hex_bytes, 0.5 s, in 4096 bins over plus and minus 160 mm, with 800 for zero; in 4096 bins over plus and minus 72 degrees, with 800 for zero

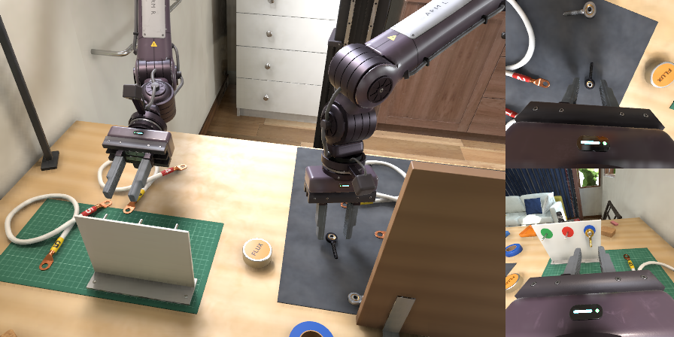R -204 447 480, -14 25 -96, -99 -1 14, 32. L 158 528 475, 2 98 -20, -100 1 -5, 38. Camera 555, 2 63 77, 100 -2 0

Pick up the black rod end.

800800800800800800B627E17FE87A800800800A6D
